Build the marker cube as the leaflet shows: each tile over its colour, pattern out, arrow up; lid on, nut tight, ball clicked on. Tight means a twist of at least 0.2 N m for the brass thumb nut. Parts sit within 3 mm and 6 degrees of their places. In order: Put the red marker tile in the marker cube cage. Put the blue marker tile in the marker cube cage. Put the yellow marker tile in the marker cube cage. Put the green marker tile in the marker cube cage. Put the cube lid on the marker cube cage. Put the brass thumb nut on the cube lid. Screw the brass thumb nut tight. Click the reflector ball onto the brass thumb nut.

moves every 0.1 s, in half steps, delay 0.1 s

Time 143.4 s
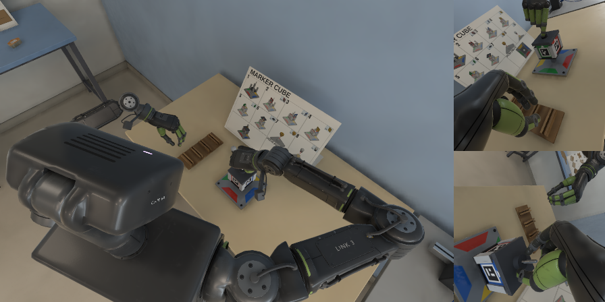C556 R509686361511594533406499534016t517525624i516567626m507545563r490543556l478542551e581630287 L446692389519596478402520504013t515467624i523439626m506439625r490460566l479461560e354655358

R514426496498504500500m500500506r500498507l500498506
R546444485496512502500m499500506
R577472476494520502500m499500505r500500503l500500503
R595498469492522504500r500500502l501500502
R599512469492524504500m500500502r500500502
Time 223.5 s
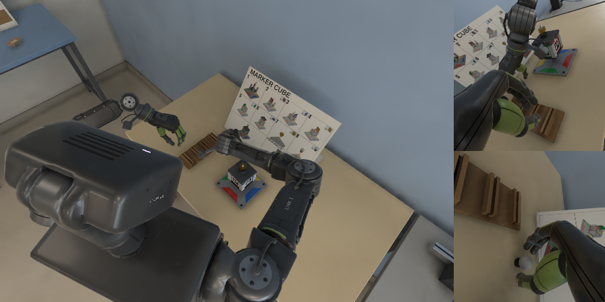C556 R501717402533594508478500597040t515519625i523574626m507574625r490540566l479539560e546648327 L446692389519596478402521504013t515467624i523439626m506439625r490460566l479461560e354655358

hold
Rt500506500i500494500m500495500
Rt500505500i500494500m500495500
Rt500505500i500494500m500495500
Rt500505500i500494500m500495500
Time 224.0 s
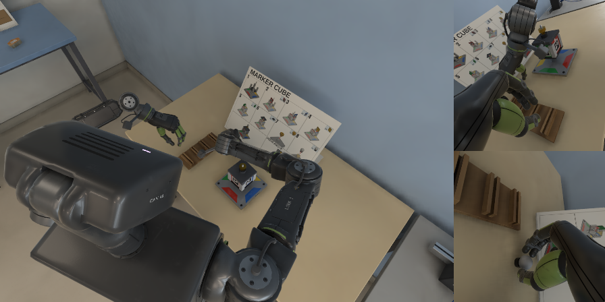C556 R500717402534594508478500597024t515527625i524565626m507567625r490540566l479539560e546648327 L446692389519596478402521504013t515467624i523439626m506439625r490460566l479461560e354655358

Rt500505500i500494500m500495500
Rt500502499i500498499m500499499
R502498498t501511497i499495498m499496498r500500499l500500499
Rt502520493i498491496m499492496r500500497l500500497
Rt502522493i498490497m499491497l501500497
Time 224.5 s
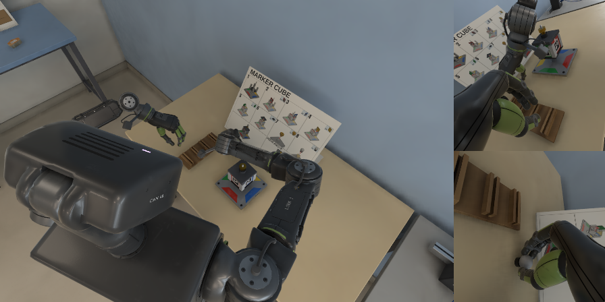C556 R501717402534594508478500597018t515530624i524562625m506564625r490540565l479539559e546648327 L446692389519596478402521504013t515467624i523439626m506439625r490460566l479461560e354655358

Rt502516495i499492497m500493497r500500497
R500486498r500500497l501501497
R500466496r500500497
R502440490500498500500r500500497l500500498e516464502
R503420482500492500500r500500497l500500498e528452495
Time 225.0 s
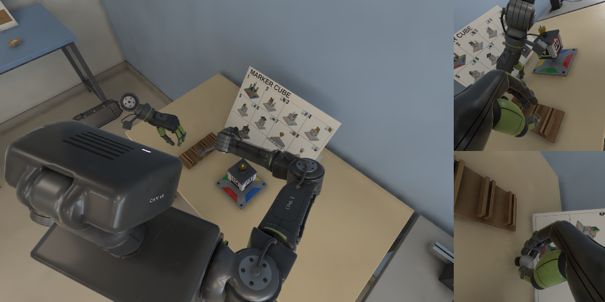C556 R501713402533594508477500597016t515531624i524561625m506563625r490540560l480540554e547646327 L446692389519596478402521504013t515467624i523439626m506439625r490460566l479461560e354655358

R505406474500488500500t502517494i498491497m500492497l500500498e536442489
R507398468500484500500t502519494i498490497m500491497r500501498l500501498e538438485
R509396464500482500500t502521492i498489496m500490496e539438479
R509398458498478502500t502522492i498488496r499501499l500501499e541442471
R508408450498474502500r499501499l500501499e547446461
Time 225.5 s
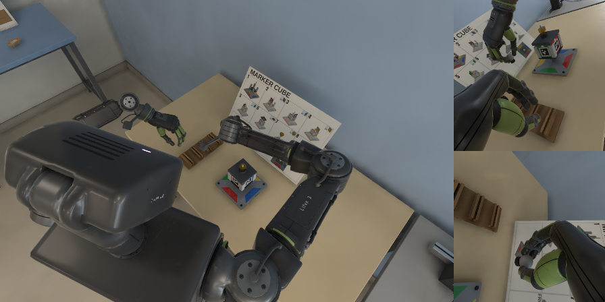C556 R502687395532594513464499593016t515531624i524561625m507563625r491541557l479540552e557631323 L446692389519596478402521504013t515467624i523439626m506439625r490460566l479461560e354655358

R512424438500468500500
R514444432500464500500
R514460430498464502500r500502499l500501500
R514476428498464502500
R514486428498462500500
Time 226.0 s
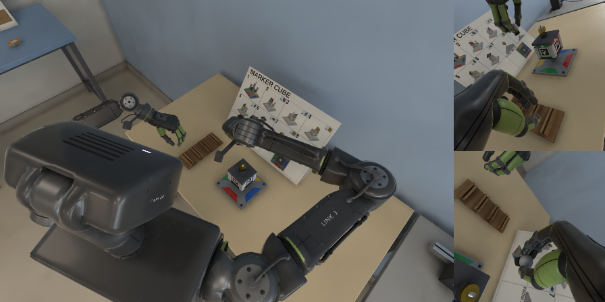C556 R505671378527594522438499578016t515531624i524561625m507563625r490542556l478542551e570621309 L446692389519596478402521504013t515467624i523439626m506439625r490460566l479461560e354655358

R514494430498462500500
R514498432498464502500
R510506444500472502500
R507516464500480502500
R503518480
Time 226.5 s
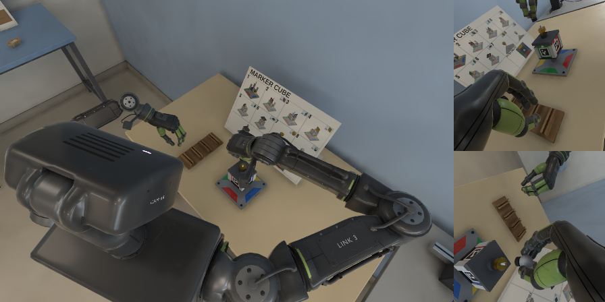C556 R508671362519594529417499556016t515531624i524561625m507563625r490543556l478542551e580621291 L446692389519596478402521504013t515467624i523439626m506439625r490460566l479461560e354655358

R502508492498496500500e502498496
Re498490502
hold
hold
hold
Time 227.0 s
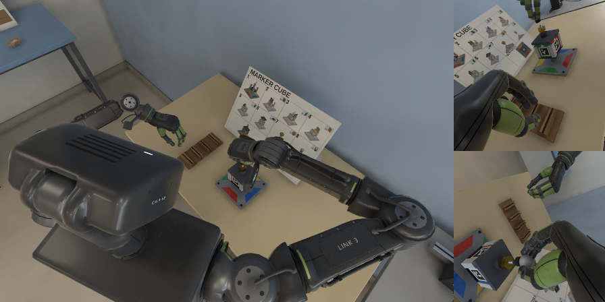C556 R508673361518594529415500553016t515531624i524561625m507563625r490543556l478542551e580621289 L446692389519596478402521504013t515467624i523439626m506439625r490460566l479461560e354656358

hold
hold
R500502498
hold
hold
hold
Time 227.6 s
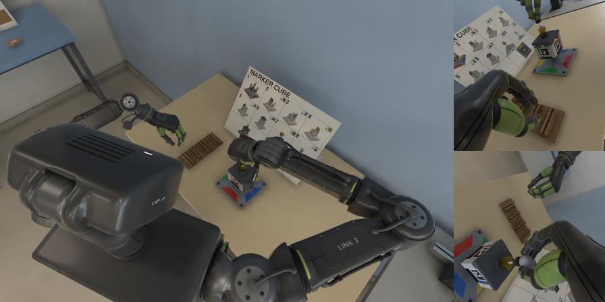C556 R508674361518594529415500553016t515531624i524561625m507563625r490543556l478542551e580621289 L446692389519596478402520504013t515467624i523439626m506439625r490460566l479461560e354655358

R502506494504500496500 L500498498
R502512494508500492500
R500512494
R500508496
R500510498
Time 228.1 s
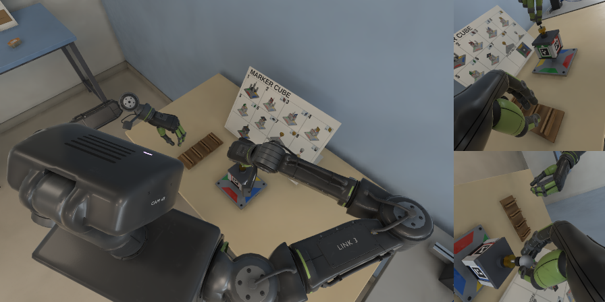C556 R508676360521592532415501553016t515531624i524561625m507563625r490543556l478542551e580622289 L446692389519596478402520504013t515467624i523439626m506439625r490460566l479461560e354655358

R500510498
hold
hold
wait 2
Rt503522492m499489495
R500496498
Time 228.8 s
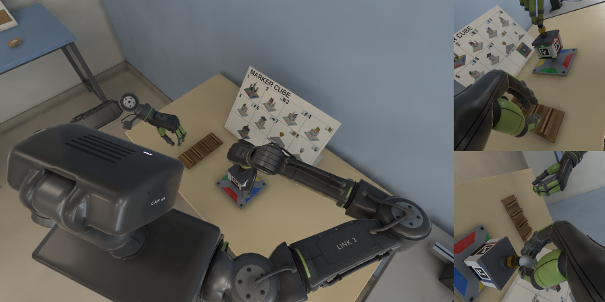C556 R508678360521592532415501553016t515531624i524561625m507563625r490543556l478542551e580623289 L446692389519596478402521504013t515467624i523439626m506439625r490460566l479461560e354655358

hold
hold
hold
R500504498t503523491
R500510498498500498500i498488496
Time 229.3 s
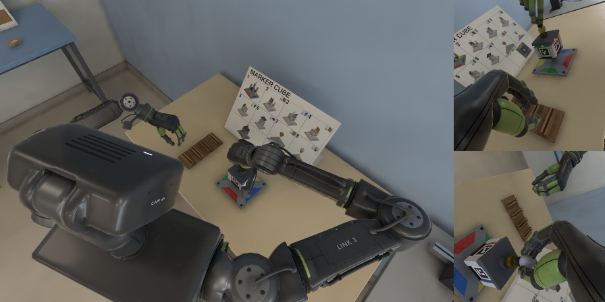C556 R508677360521592532415501553016t515531624i524561625m506563625r490543556l478542551e580623289 L446692389519596478402521504013t515467624i523439626m506439625r490460566l479461560e354655358

R500512498
R500510498
R500514498
R502514498
R502514498
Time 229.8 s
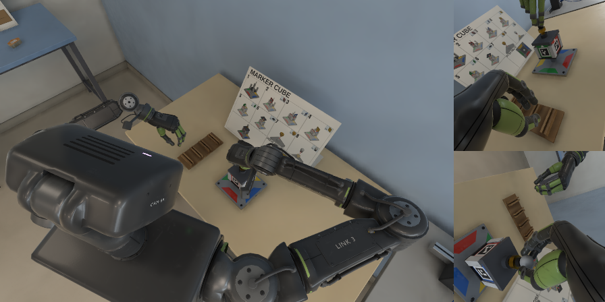C556 R508679360522592532415502553016t515531624i524560625m506562624r490543556l478542551e580624290 L446692389519596478402521504013t515467624i523439626m506439625r490460566l479461560e354655358

R502512498
R502506498
R502498498
R502494498
R502492498
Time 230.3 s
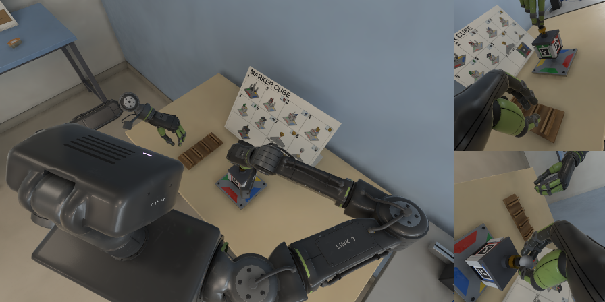C556 R508679360522592531415502553016t515531624i524560625m506562624r490543556l478542551e580624290 L446692389519596478402520504013t515467624i523439626m506439625r490460566l479461560e354656358

R500492498
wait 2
R500494498t502518494i498491497m500492497
R500496498t501506498i499497499m500497499
Rt500499500i500501500m500501500
Rt500497500i500503500m500503500
R500482498t500495500i500505500m500505500
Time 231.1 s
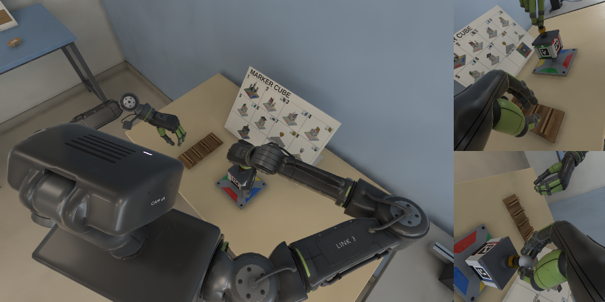C556 R508678360522592531415502553019t515529624i525562626m506564625r490543556l478542551e580624290 L446692389519596478402521504013t515467624i523439626m506439625r490460566l479461560e354655358

R504464494500502500500t500490500i500512499m500510500r500498503l501498503
R521454483500508504500t500492501i499510500m500507501r500497504l500499503
R541452469500516508500t500496500i499506500r500500505l500498505
R559460458500524512500r500499503l500499503
R570470450500528516500r500500502
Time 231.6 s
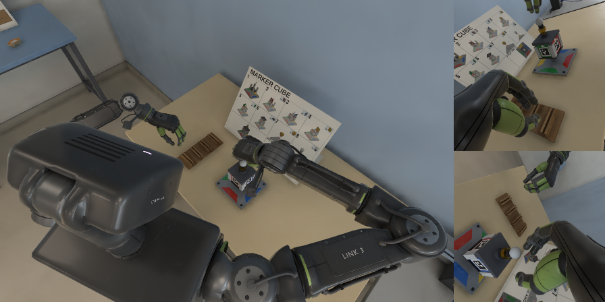C556 R514668356521593530420499560038t515520624i524574625m506573625r490541561l478540555e582620282 L446692389519596478402521504013t515467624i523439626m506439625r490460566l479461560e354655358

R576476450502528516500r500500502l500500502
R576478450504528516500r500500502
R571478452504528514500r500500502
R565478456504526512500r500500502l501500502
R549484466502520510500r500500502
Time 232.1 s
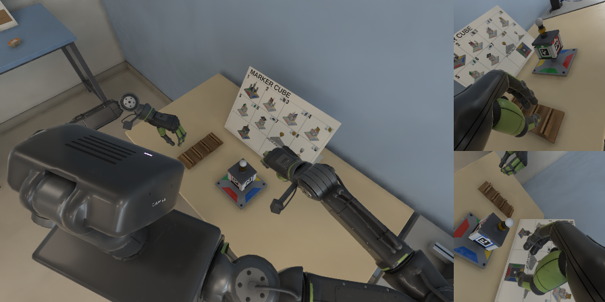C556 R534662343515595529439486578038t515521624i524574625m506573626r490541564l478540558e584623250 L446692389519596478402520504013t515467624i523439626m506439625r490460566l479461560e354655358

R533488477502512506500
R516494490502506502500r500499501
R504498496500502500500
hold
hold
